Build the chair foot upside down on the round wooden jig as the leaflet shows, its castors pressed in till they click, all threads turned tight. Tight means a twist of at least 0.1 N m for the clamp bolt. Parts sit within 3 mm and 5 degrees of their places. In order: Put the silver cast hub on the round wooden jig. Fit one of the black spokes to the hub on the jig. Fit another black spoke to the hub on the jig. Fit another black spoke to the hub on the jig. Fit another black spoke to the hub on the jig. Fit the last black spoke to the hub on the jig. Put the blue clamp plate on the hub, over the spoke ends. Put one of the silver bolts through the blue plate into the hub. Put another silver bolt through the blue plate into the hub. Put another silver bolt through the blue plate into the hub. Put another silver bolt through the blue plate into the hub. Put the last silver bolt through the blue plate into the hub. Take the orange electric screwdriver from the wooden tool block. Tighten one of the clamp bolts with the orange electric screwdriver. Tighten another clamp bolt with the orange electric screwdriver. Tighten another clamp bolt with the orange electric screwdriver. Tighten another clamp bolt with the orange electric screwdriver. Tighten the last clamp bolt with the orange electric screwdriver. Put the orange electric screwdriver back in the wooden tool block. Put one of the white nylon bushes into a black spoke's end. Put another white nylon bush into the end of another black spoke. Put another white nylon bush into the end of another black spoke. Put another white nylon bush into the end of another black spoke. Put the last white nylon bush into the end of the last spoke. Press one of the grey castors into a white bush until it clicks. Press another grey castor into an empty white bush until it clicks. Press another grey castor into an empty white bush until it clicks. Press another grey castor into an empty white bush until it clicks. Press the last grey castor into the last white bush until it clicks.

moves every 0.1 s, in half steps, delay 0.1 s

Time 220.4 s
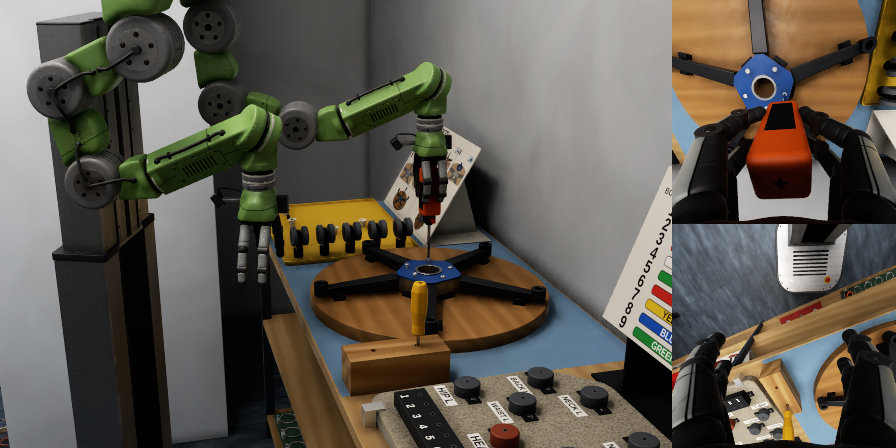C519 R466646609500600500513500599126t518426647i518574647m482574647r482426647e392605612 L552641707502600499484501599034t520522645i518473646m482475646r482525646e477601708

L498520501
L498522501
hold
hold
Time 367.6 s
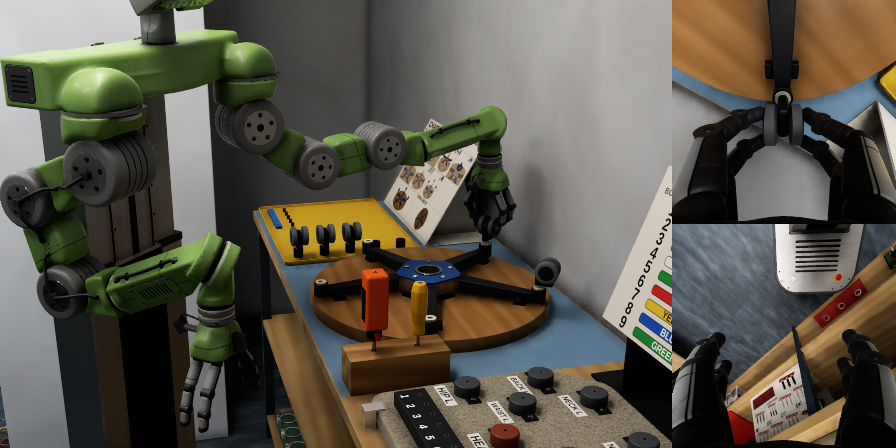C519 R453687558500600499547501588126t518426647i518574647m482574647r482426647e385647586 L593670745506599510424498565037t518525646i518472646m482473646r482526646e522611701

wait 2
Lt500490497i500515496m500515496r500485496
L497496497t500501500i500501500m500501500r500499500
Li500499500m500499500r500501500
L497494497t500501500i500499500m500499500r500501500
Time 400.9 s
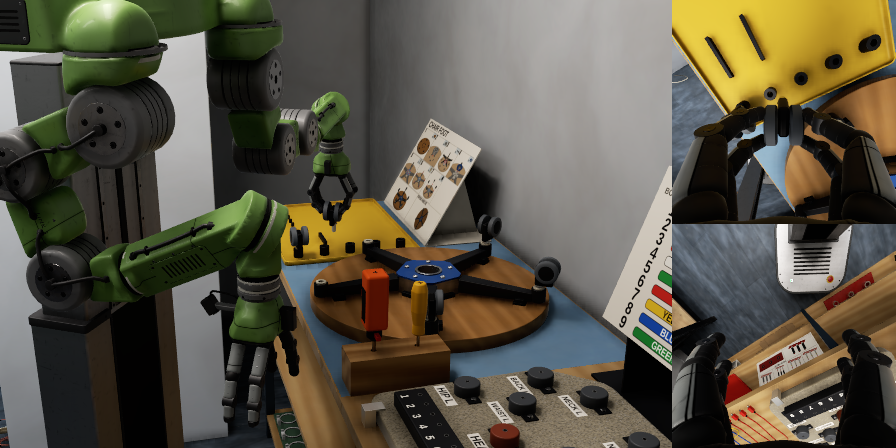C519 R476658515500600499531501595126t518426647i518574647m482574647r482426647e405618531 L496664759501600505595500470037t518526646i518473646m482474646r482526646e476599681

L522486487501578502500
L524488488501578502500
L524490488499578502500
L524494488499578502500
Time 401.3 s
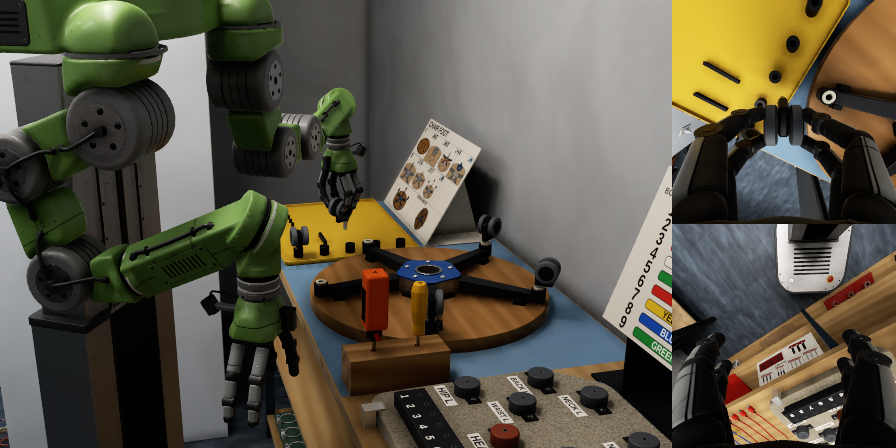C519 R476658515500600499531501595126t518426647i518574647m482574647r482426647e405619531 L502661756503600504557502418037t518526646i518473646m482474646r482526646e478601679

L524492488499578502500
L522492487499578502500
L524492488499576502500
L524494488499576502500
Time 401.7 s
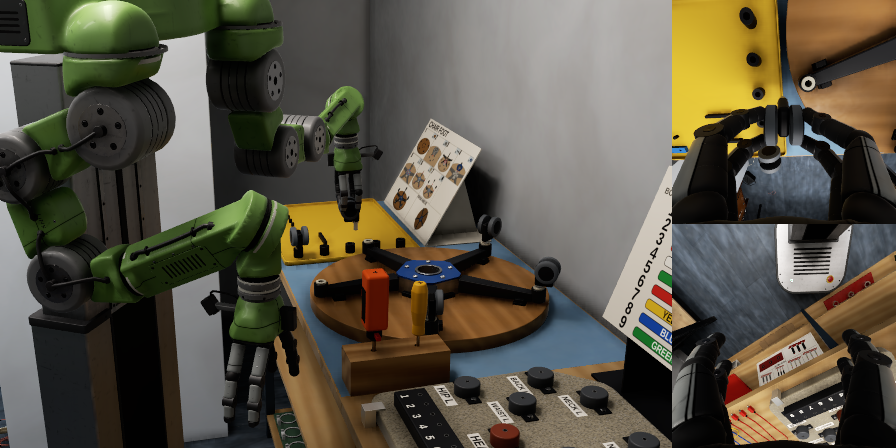C519 R476658515500600499531501595126t518426647i518574647m482574647r482426647e405619531 L506660754503600503509502400037t518526646i518473646m482474646r482526646e480601679

L522496487499578502500
Re500498500 L522498487499578502500e514510502
L524498488499576502500e516508502
Re500498500 L523498490499572502500e514506502
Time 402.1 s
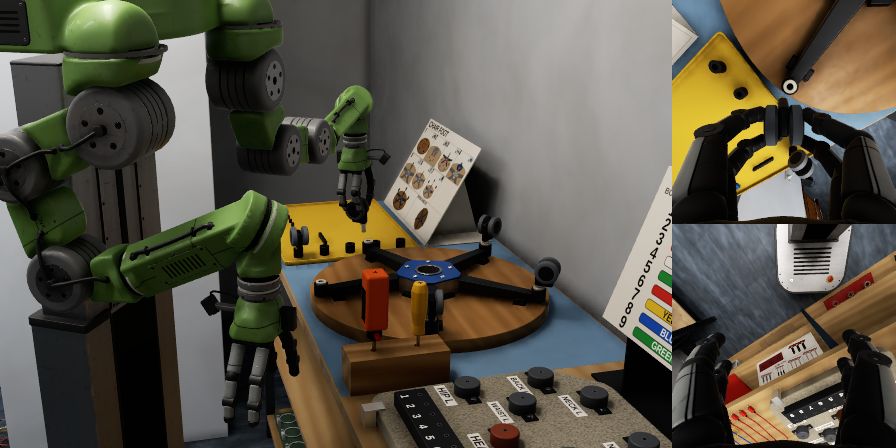C519 R476658515500600500531501595126t518426647i518574647m482574647r482426647e405618531 L511660752502600501453502412037t518526646i518473646m482474646r482526646e483603679

L520498489499564504500
L515498489499554502500
L510504492499536502500
L505512495500522500500
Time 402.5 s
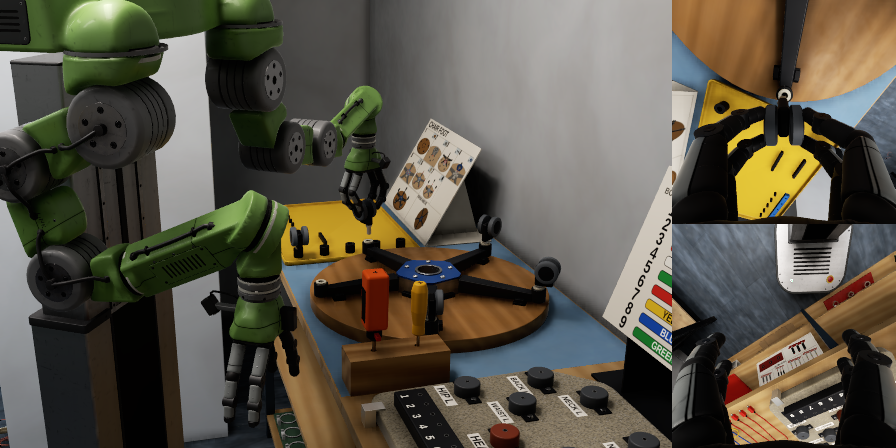C519 R476658515500600500531501595126t518426647i518574647m482574647r482426647e405618531 L516661750500600499418500442037t518526646i518473646m482474646r482526646e486604679

L501508496500510500500
hold
hold
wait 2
L501498498499502502500
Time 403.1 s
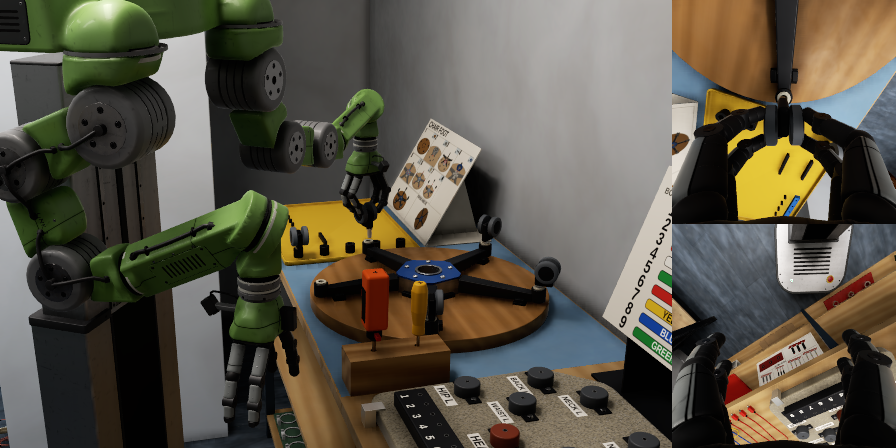C519 R476658515500600499531501595126t518426647i518574647m482574647r482426647e405618531 L516662750500600499416500446037t518526646i518473646m482474646r482526646e486605679

L500500500498504506500
L500502500
L500504500501502502500
L499508498
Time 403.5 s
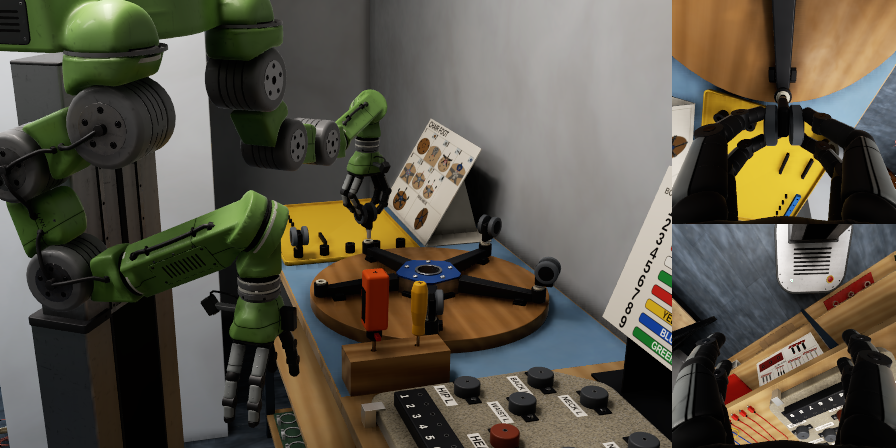C519 R476658515500600499531501595126t518426647i518574647m482574647r482426647e405618531 L516663750497600499415497448037t518526646i518473646m482474646r482526646e487604680

L499508496
L499508498
L499508498
L499508498
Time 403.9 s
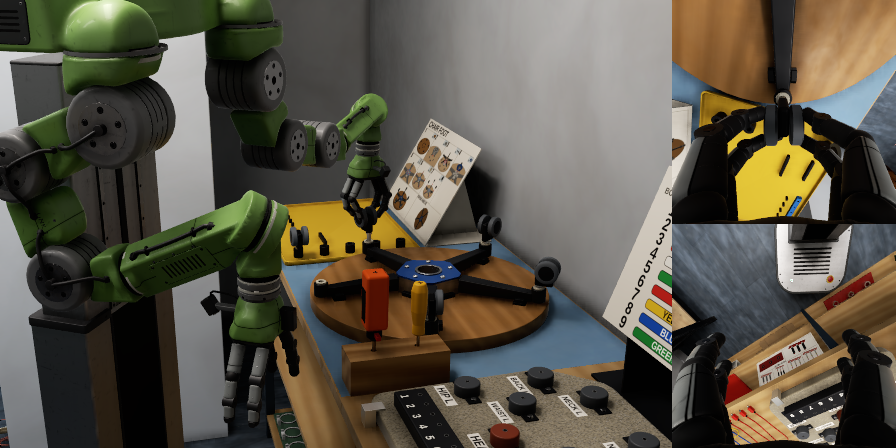C519 R476658515500600500531501595126t518426647i518574647m482574647r482426647e405618531 L516665750497600499415497448037t518526646i518473646m482474646r482526646e487605679

L499508498
L499506498
hold
hold
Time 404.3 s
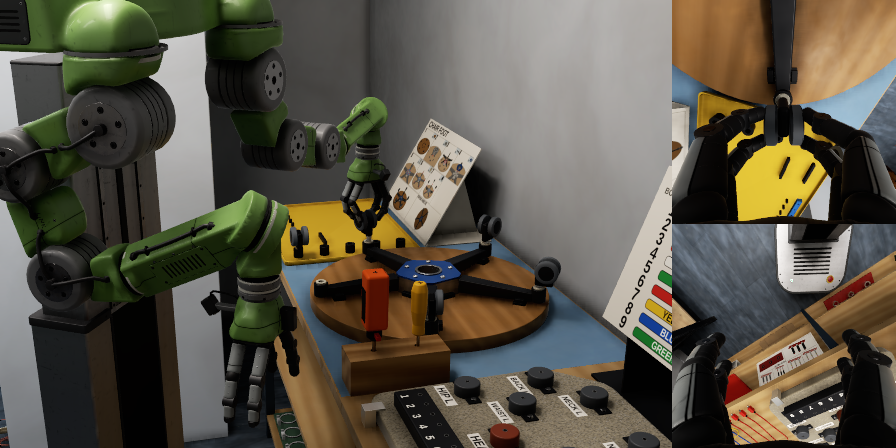C519 R476658515500600499531501595126t518426647i518574647m482574647r482426647e405618531 L516667750497600499415497448037t518526646i518473646m482474646r482526646e487605679

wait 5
L496498499
L498500499498500499500
L498502499
L500504500
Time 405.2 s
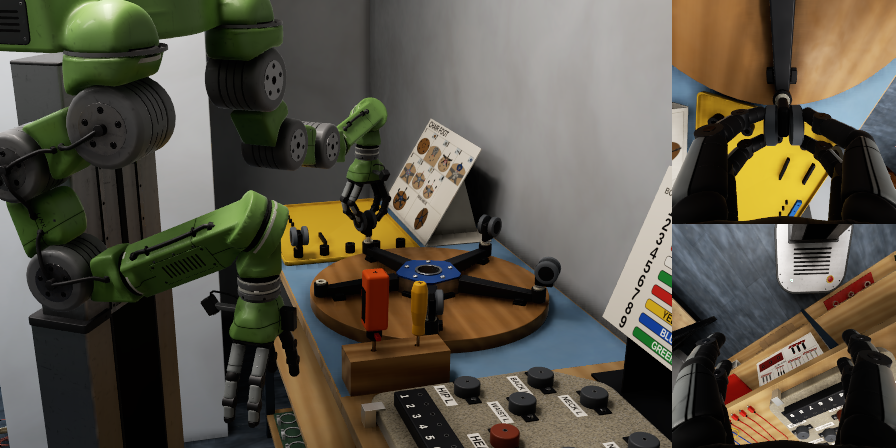C519 R476658515500600499531501595126t518426647i518574647m482574647r482426647e405618531 L516668750497600498415496448037t518526646i518473646m482474646r482526646e487605680

L499508498
L499508498
L499508498
L499508498
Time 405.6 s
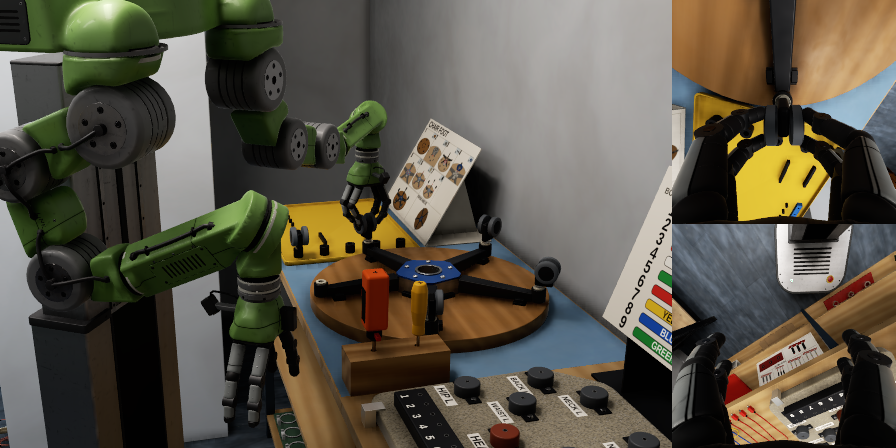C519 R476658515500600499531501595126t518426647i518574647m482574647r482426647e405618531 L516669750497600498415497448037t518526646i518473646m482474646r482526646e487606680

L499512498
L499516498
L499520498
L499524496
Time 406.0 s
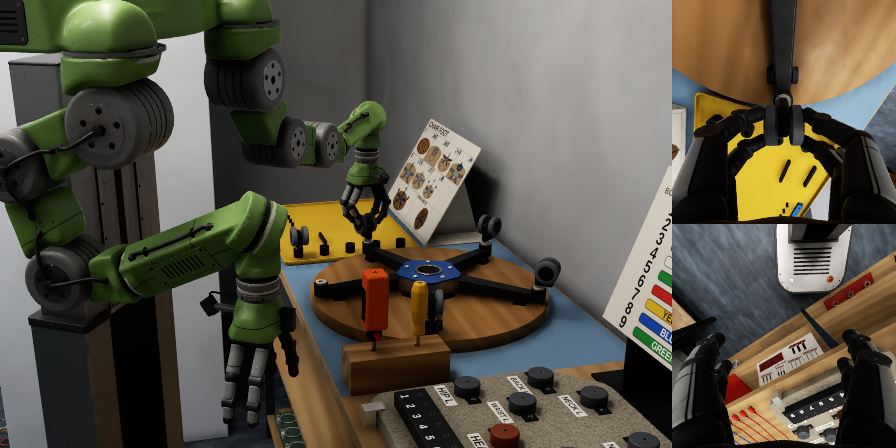C519 R476658514500600500531500595126t518426647i518574647m482574647r482426647e405618531 L516669750497600499415497448037t518526645i518473645m482474646r482526645e487605680

L499526496
L499530496i500532487r500468487
L499532496t500478492i500533487m500533486r500467487
Lt500476491i500534486m500534485r500466486
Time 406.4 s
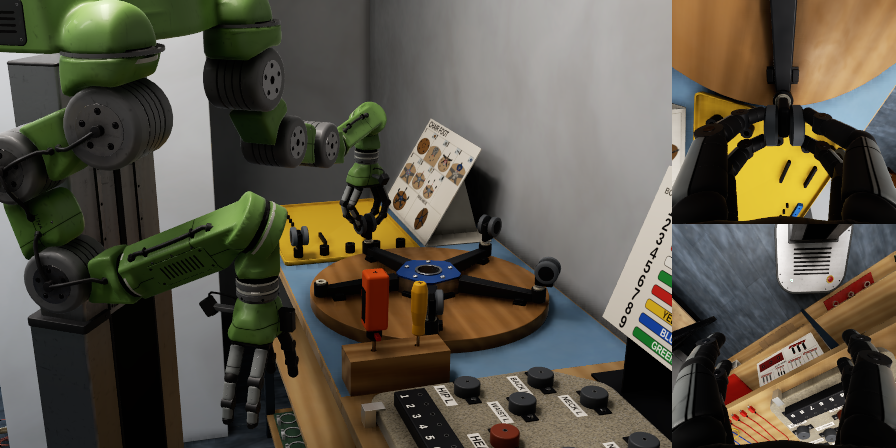C519 R476658514500600500531500595126t518426647i518574647m482574647r482426647e405618531 L516670750498600499415498448036t518526645i518474645m482474646r482526645e487605681

L499528496i500535485m500535484r500465485
L499524496
L499518496
L499514496
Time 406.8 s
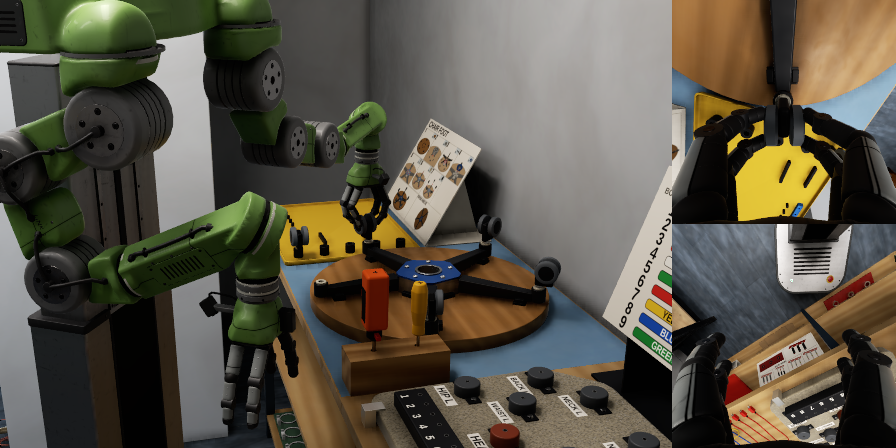C519 R476658514500600500531500595126t518426647i518574647m482574647r482426647e405618531 L516670750498600499415497448036t518526645i518474645m482474645r482526645e487605681

L499510498
L499504498
L499500498
L499498498
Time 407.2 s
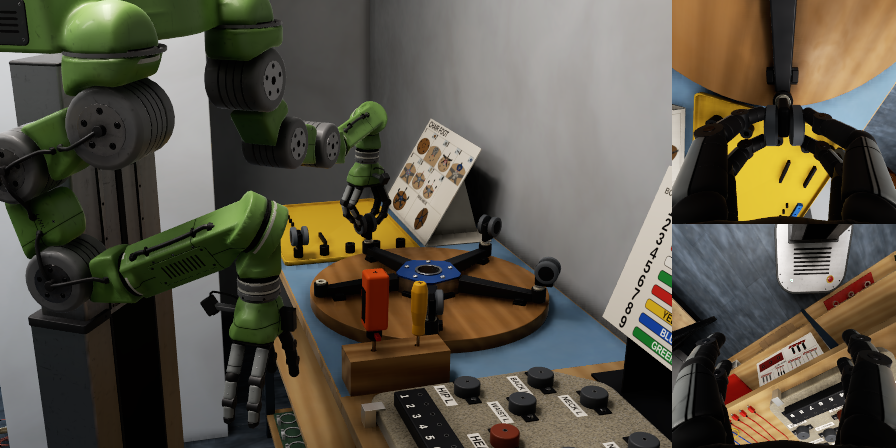C519 R476658515500600500531501595126t518426647i518574647m482574647r482426647e405618531 L516670750497600498415497448036t518526645i518474645m482474646r482526645e487605680

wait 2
Lt500482494i500527490m500527490r500473490
L499496498t500494499i500510498m500510498r500490498
Lt500501500i500500501m500499500r500500501
L499494498t500501500i500499500r500501500
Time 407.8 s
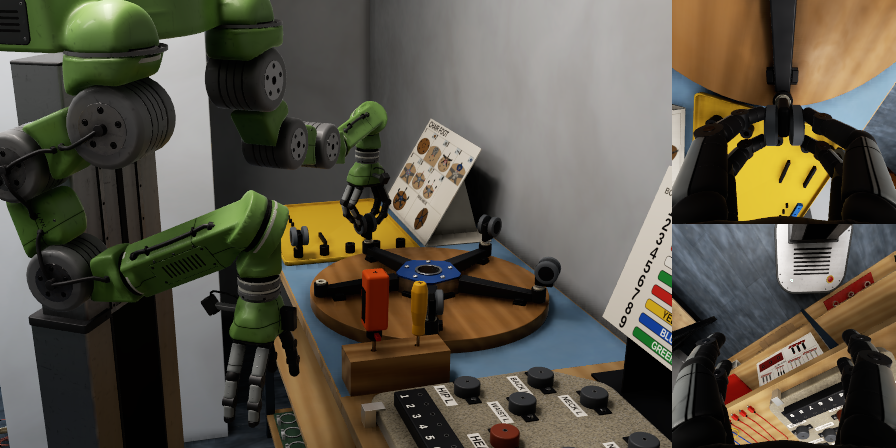C519 R476658515500600499531501595126t518426647i518574647m482574647r482426647e405618531 L516669750497600498415497448038t518526646i518473646m482473646r482527646e487605680

L499482498t500501500i500499500m500499500r500501500
L499466498t500501499i500499499m500499499r500501499
L499454498
L499456498t500501500i500499500m500498500r500502500
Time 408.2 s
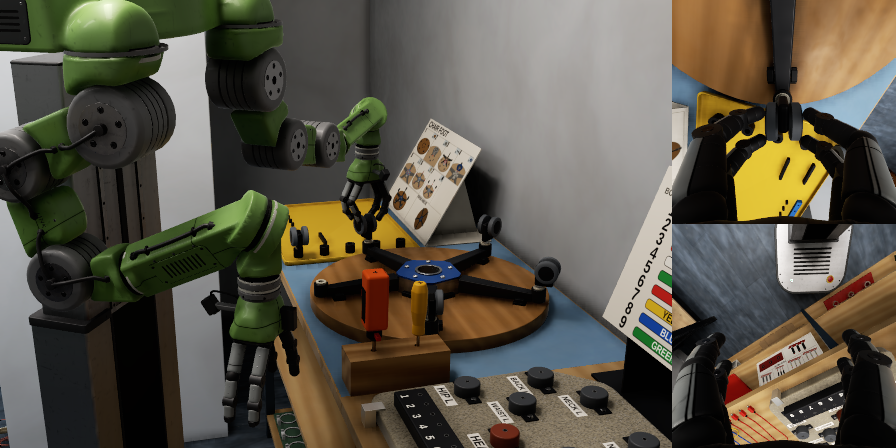C519 R476658515500600499531501595126t518426647i518574647m482574647r482426647e405618531 L516666750497600498415497448042t518528646i518471646m482471646r482529646e487604680

L499472498t500502501i500498501
Lm500498501r500502501
Lt500502501
hold
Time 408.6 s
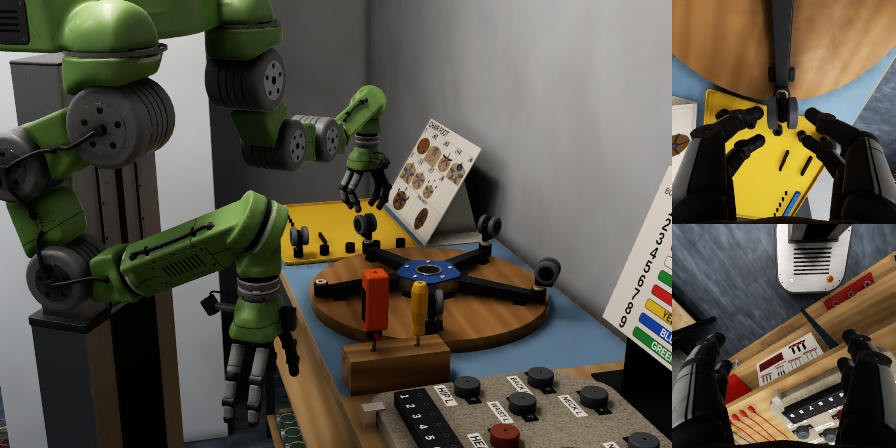C519 R476658515500600499531501595126t518426647i518574647m482574647r482426647e405618531 L516660750497600498415497448046t518531646i518469646m482469646r482531646e487602680

L496496499
L484486500502502501500
L469478500506506502500
L448480503508510502500
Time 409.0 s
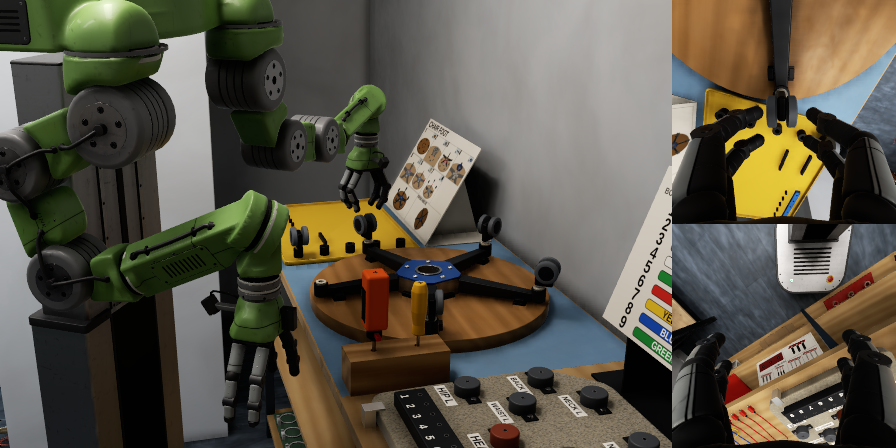C519 R476658515500600499531501595126t518426647i518574647m482574647r482426647e405618531 L514659750497600499414497448047t518532647i518469647m482469646r482531647e487602680

L426490507510514501500
Re501498498 L404500510514518504500e456546478
L392510511515522504500
L392524511515522506500
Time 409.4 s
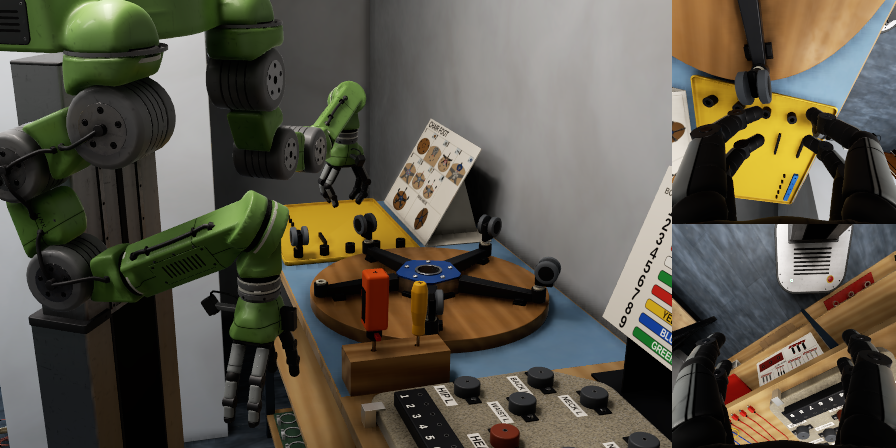C519 R476658515500600499531501595126t518426647i518574647m482574647r482426647e405618531 L500657752496600507410500457047t518532647i518469647m482469646r482531647e479609676

L398532512515520506500
L417540509513516505500
L438544507511512505500
L462546503
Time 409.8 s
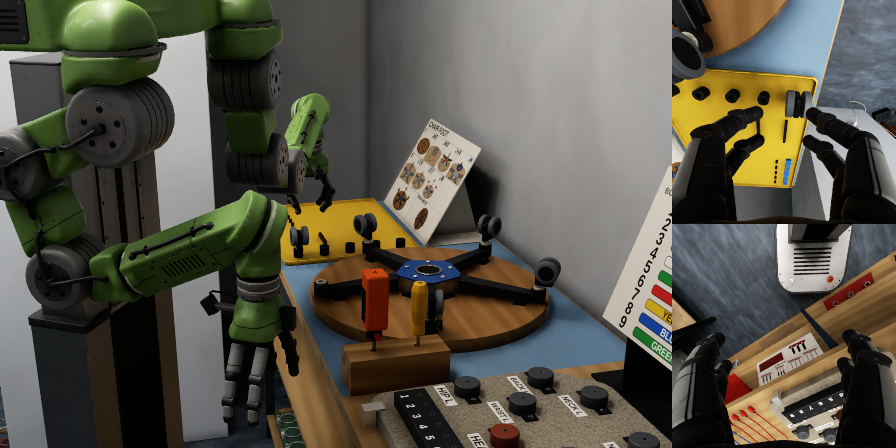C519 R476658515500600499531501595126t518426647i518574647m482574647r482426647e405618531 L477665756495598519404500472047t518532647i518469647m482469646r482531647e468620669

L484540500504502501500
L494522498502502501500
hold
L501498498
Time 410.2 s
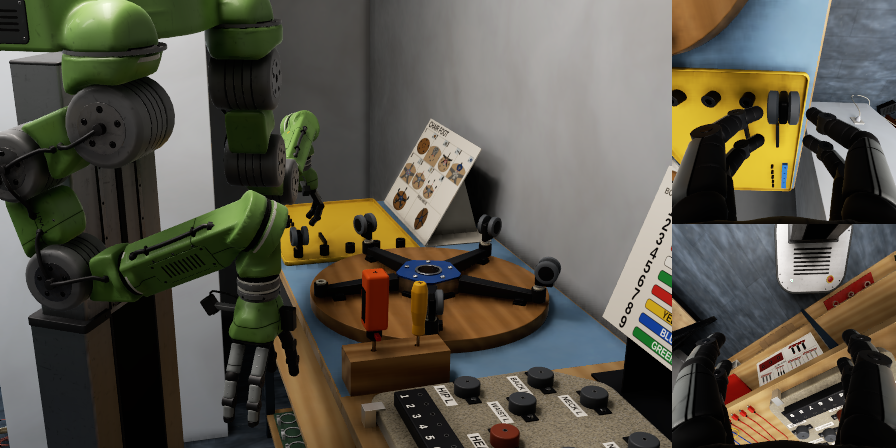C519 R476658515500600499531501595126t518426647i518574647m482574647r482426647e405618531 L473672757495598521403500475047t518532647i518469647m482469646r482531647e467622668

hold
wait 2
L502498499
hold
hold
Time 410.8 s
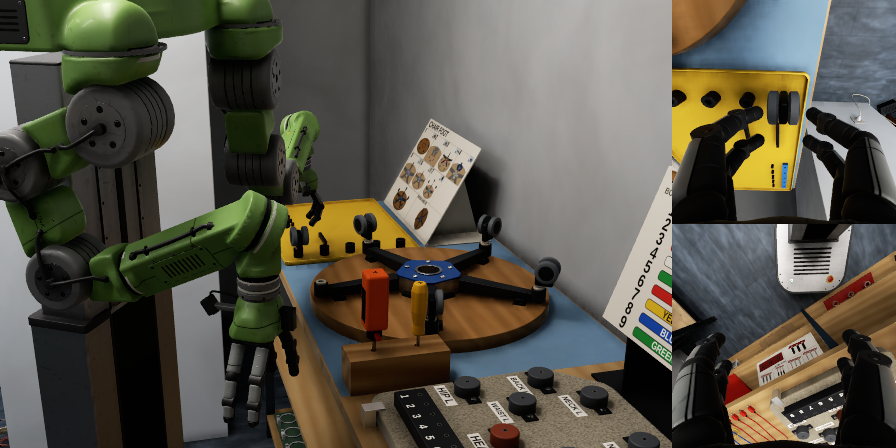C519 R476658515500600499531501595126t518426647i518574647m482574647r482426647e405618531 L473672757495598521403500475047t518532647i518469647m482469646r482531647e467622668

hold
L501510498
L501522496
L499530496
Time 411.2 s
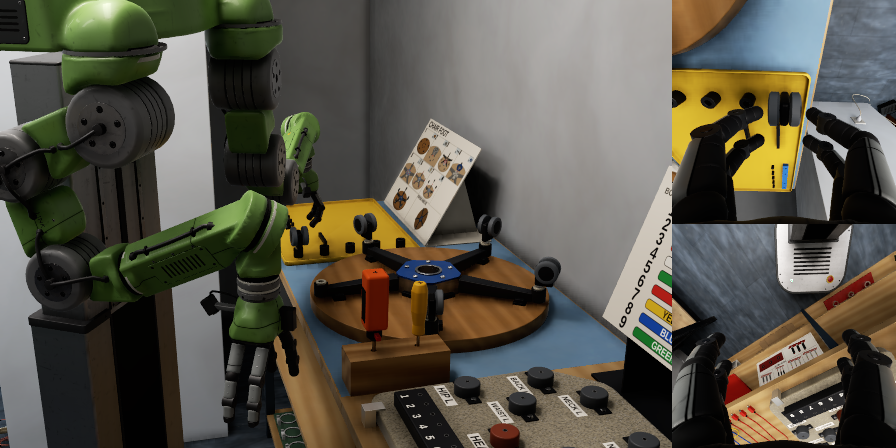C519 R476658515500600499531501595126t518426647i518574647m482574647r482426647e405618531 L473673757495598521403500475047t518532647i518469647m482469646r482531647e467622668

L501530498
L501524498
L501516498
L499508498
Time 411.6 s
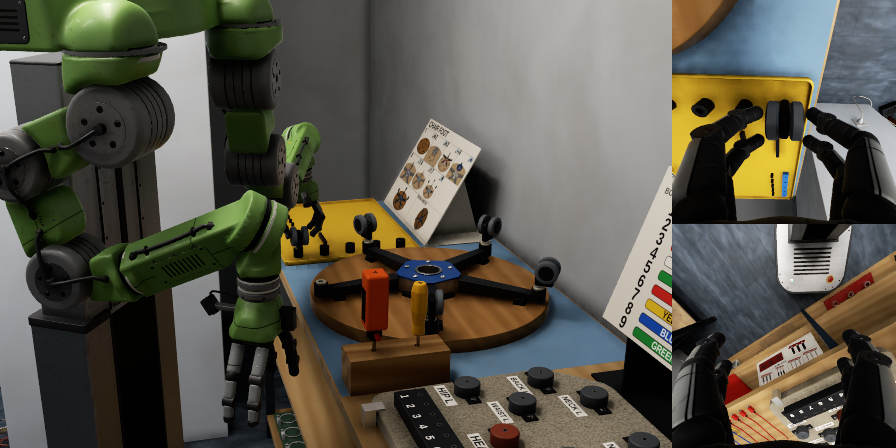C519 R476658515500600499531501595126t518426647i518574647m482574647r482426647e405618531 L473679757495598521403500475047t518532647i518469647m482469646r482531647e467624667

hold
hold
hold
Lt500495500i500505500m500505500r500495500
L501500498
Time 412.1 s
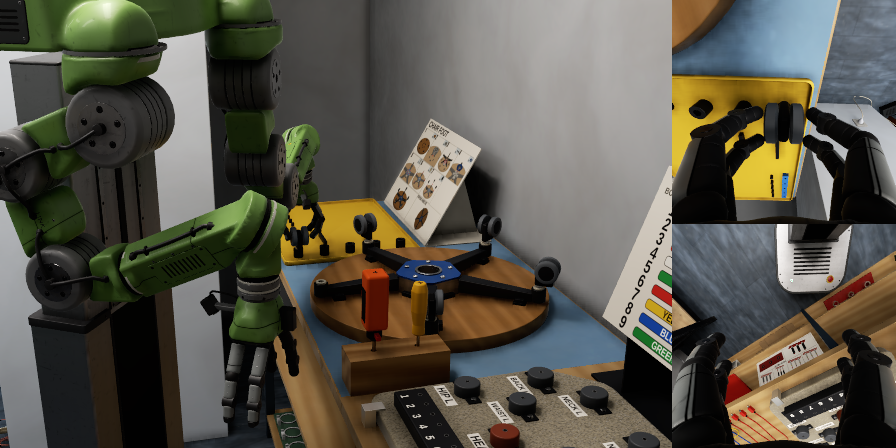C519 R476658515500600499531501595126t518426647i518574647m482574647r482426647e405618531 L473680757495598521403500475047t518532647i518469647m482469646r482531647e467624667

Lt500495500i500505500m500505500r500495500
Lt500495499i500508498m500508498r500492498
Lt500483495i500524492m500524492r500476492
Lt500474489i500537483m500537483r500463483
Lt500475490i500535485m500535485r500465485
Lt500478492i500532487m500532487r500468487
Lt500479492i500531488m500530488r500470488
